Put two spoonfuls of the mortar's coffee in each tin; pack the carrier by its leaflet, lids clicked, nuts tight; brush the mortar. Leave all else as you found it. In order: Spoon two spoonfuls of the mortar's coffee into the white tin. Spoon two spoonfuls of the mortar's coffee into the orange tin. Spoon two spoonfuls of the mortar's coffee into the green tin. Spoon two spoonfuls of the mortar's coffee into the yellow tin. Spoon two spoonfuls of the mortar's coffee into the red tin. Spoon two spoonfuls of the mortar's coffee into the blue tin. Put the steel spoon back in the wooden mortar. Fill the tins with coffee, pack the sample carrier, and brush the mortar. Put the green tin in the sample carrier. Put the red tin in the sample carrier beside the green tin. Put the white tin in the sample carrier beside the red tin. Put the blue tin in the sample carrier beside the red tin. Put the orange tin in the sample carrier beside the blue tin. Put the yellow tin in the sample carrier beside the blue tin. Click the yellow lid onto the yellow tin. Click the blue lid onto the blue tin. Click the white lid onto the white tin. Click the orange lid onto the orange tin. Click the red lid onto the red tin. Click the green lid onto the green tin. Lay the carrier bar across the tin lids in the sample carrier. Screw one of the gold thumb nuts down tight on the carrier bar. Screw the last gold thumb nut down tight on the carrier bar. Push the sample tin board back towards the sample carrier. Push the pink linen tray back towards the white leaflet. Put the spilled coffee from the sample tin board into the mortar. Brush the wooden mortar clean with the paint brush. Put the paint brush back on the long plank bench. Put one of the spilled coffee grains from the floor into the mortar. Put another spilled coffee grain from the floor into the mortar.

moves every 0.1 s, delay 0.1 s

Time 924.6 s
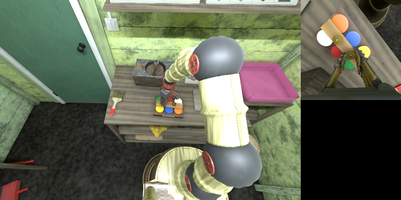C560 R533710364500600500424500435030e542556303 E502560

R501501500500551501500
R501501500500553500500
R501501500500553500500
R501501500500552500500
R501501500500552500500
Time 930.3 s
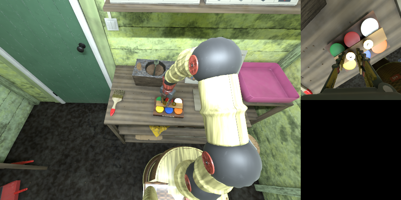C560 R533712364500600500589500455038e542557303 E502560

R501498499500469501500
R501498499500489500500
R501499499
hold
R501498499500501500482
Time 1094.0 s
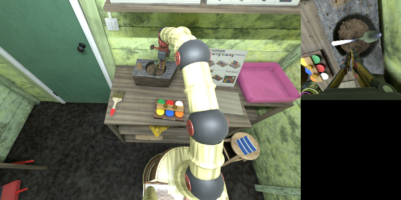C560 R528688428500600500531500595003e540577330 E502560

hold
hold
hold
hold
hold
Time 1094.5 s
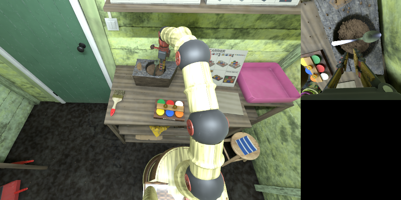C560 R528688428499600500532500595023e540577331 E502560

hold
hold
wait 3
R501497498
hold
hold
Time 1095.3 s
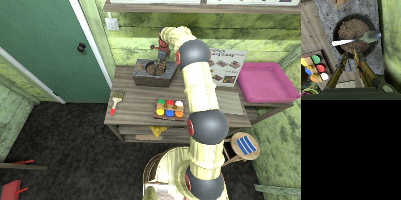C560 R528688428499600500532500595024e540577330 E502560

R501498498
hold
R501497498
R501492496
R501487490
R500490469
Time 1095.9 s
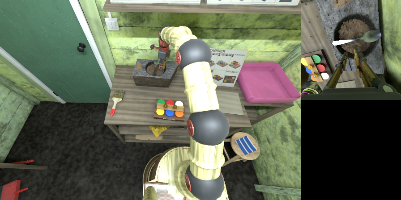C560 R528686426499600500532500595024e541574328 E502560

R498498447
R496505440
R493510447
R486522460
R480533473
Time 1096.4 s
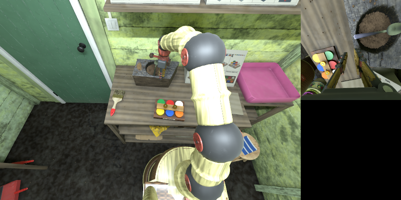C560 R524688402499600501531499595024e539561314 E502560

R474543484
R470548492500500500500
R467550495
R469548496
R479539496
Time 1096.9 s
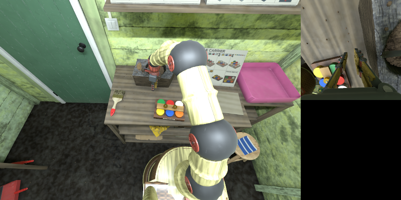C560 R509714395500600500531500595024e529574321 E502560

R490528498
R497518499
R500513499
R500506500
hold
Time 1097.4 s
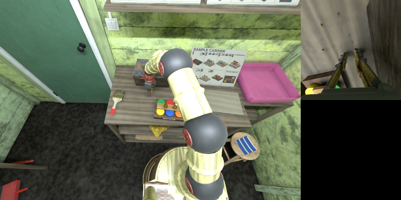C560 R504727395500600500531500595024e526581325 E502560

hold
R501500499500500500490
R501499499500500500490
R501499499500500500490
hold
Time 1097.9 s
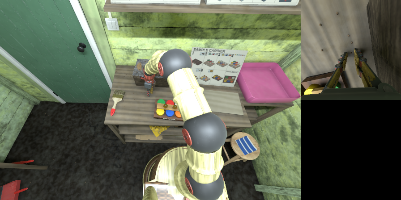C560 R504727395500600500532500595024e526581325 E502560

hold
hold
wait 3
R501499499500500500485
hold
hold
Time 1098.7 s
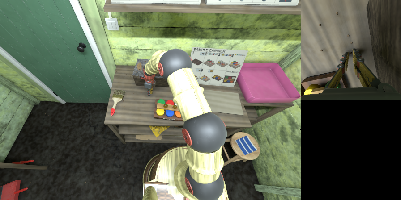C560 R504728395500600500532500595014e526581325 E502560

hold
hold
hold
hold
R501497499
R501490499
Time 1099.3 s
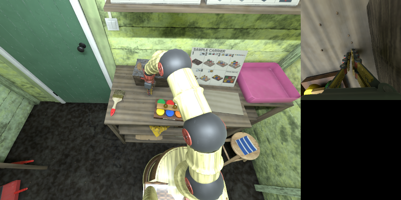C560 R504728395500600500532500595003e526581325 E502560

R501479499
R501461500
R501447501
R501438502
R501437505
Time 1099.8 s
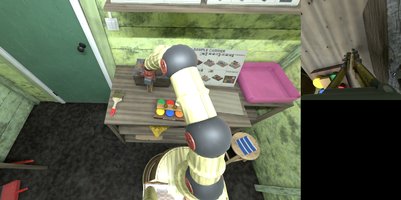C560 R504710395500600501532499595003e529569317 E502560

R502444513
R503455523
R504469537
R504480548
R505490557
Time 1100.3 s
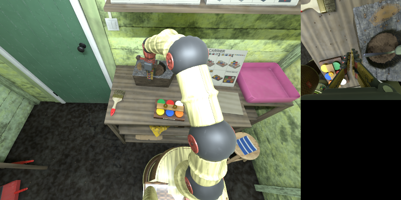C560 R505686409500600500532500595003e530568321 E502560

R505497558
R505504543501500501500
R504507524
R502503508
hold
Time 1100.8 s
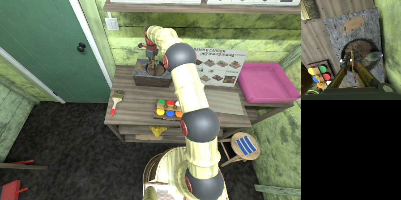C560 R507687430499600499532501595003e531582332 E502560

hold
hold
hold
hold
hold
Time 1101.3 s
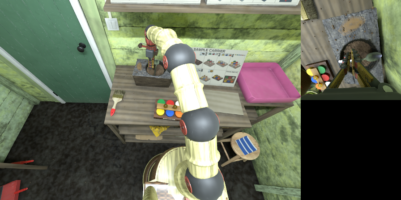C560 R507687431499600500532500595003e531582332 E502560

R501498499
hold
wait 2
R501499499500500500521
hold
hold
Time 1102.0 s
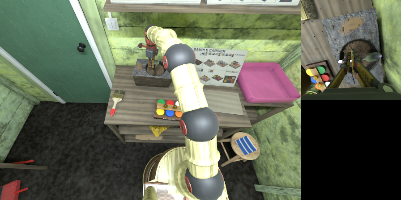C560 R507687431500600500532500595003e530583333 E502560

hold
hold
hold
hold
hold
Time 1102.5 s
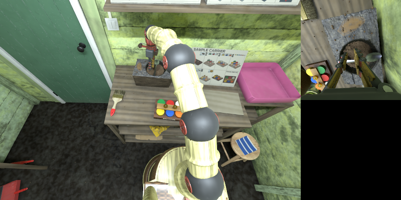C560 R507687431500600500532500595024e530583333 E502560

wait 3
R502497498
hold
R501497498
hold
hold
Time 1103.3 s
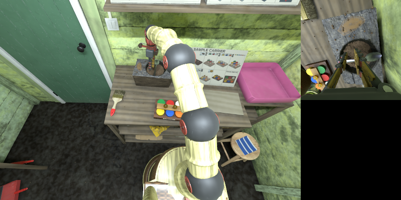C560 R507687431500600500532500595024e530582333 E502560

hold
R501492497500498500500
R500487494500493500500
R495488485500479500500
R491495475500465500500
R489498469500458500500
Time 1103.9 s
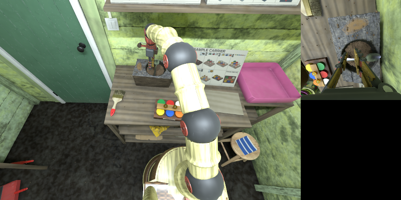C560 R505684426500600500510500600024e529577328 E502560

R489498469501456500500
R489499469500455500500
R489501469500456500500
R490505472500459500500
R491510474499463500500
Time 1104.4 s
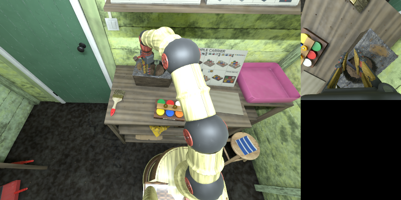C560 R499685410500600501433499574024e527567319 E502560

R493520479499470500500
R495531484500477500500
R497541489500484500500
R498549492500490500500
R499555495500494500500
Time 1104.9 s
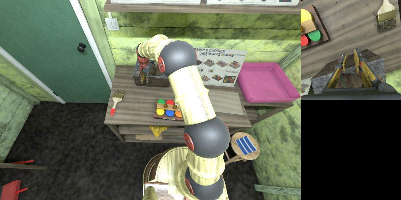C560 R495702402500600500407500536024e524573321 E502560

R500555496500496501500
R501542497
R502526498
R501515499501500500500
R501512498
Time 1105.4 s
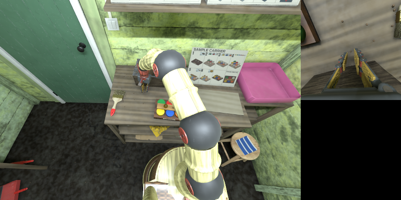C560 R495725400500600499405500531024e521585327 E502560

R501506499
hold
R501501500
hold
hold
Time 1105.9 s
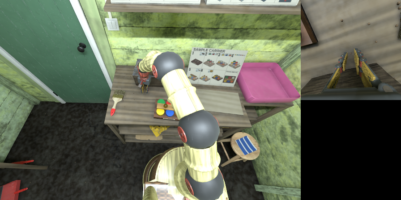C560 R495727401500600500405500531024e521586328 E502560

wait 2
R501498500
R501496500
R501496501
R502497500
R502499500
R501501499
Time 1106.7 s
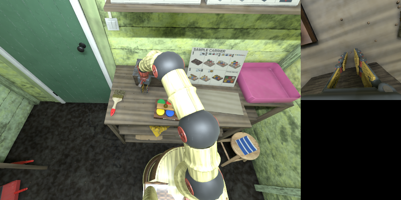C560 R495727401500600499405500531024e521586327 E502560

R501501499
hold
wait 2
R501501499500500500490
R501501499500500500490
R500501499500500500490
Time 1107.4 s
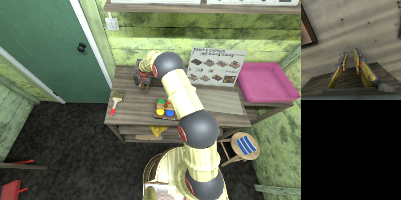C560 R495727402500600500405500531024e521587328 E502560

hold
R501501498500500500485
R502500498
hold
hold
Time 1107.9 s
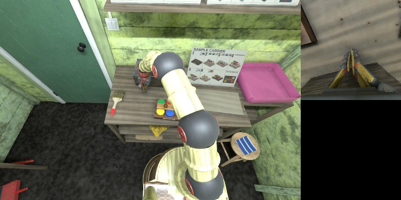C560 R495728401500600500405500531004e521587328 E502560

R501494499
R501487499
R501472500
R501455500
R501443500
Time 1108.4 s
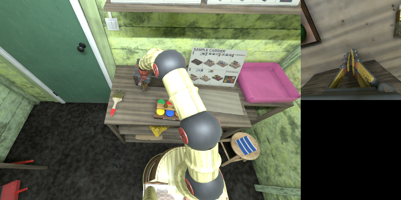C560 R495717401500600500405500531004e523580324 E502560

R502438501
R504441506
R506448514
R509460524
R513472535
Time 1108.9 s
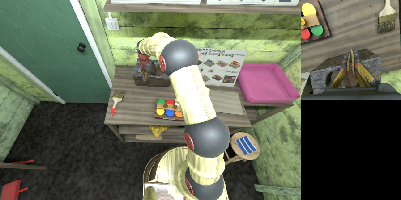C560 R498689408500600500405500531004e527569320 E502560

R518484546
R521493554
R519501547
R513507529
R507506512
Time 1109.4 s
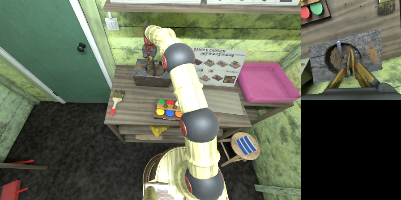C560 R506687430500600499405501531004e530583332 E502560

R502501502
hold
hold
hold
hold
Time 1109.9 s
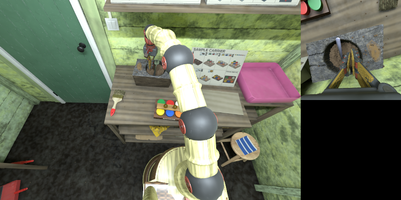C560 R507687432500600500405501531004e530584334 E502560

hold
R501499499
hold
hold
hold
R501498498500500501520
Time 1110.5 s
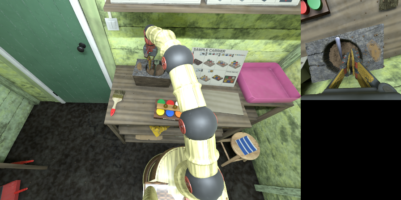C560 R507688432501600500405501531004e530585334 E502560

hold
hold
hold
hold
hold
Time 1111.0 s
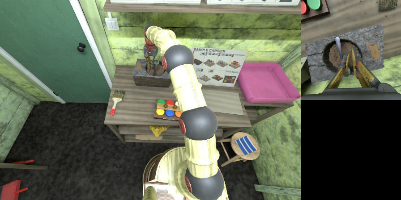C560 R507688432500600500405500531013e530584334 E502560

hold
hold
hold
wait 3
R501497498
hold
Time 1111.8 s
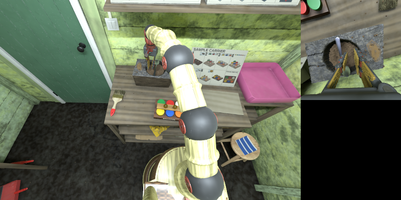C560 R507688432500600500405500531024e530584334 E502560

hold
hold
R500492497
R497486491
R486488473
R476495454
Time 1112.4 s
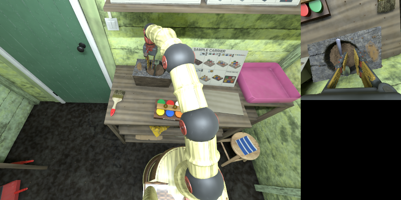C560 R504684427499600500405500531024e529579329 E502560

R472501447
R473506451
R479518461
R485529471
R490541481
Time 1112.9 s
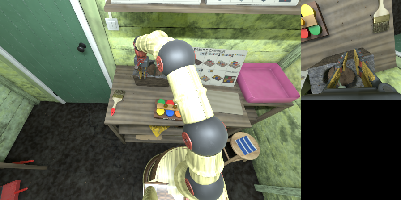C560 R491692405500600500405500531024e523570319 E502560

R494549488
R497556492
R499556495
R501545497
R501530498
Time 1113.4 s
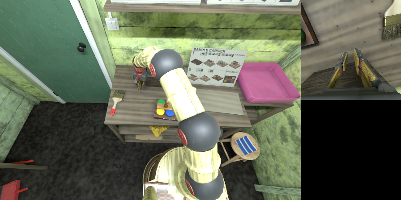C560 R488721401500600499405500531024e519584325 E502560

R501517499
R501512498
R501506499
R501502499
hold
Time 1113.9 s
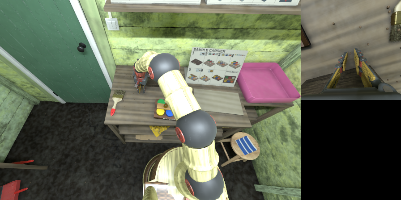C560 R488727401500600500405500531024e518588328 E502560

hold
R501497499
R501495499
R501495500
R502497501
R502500500
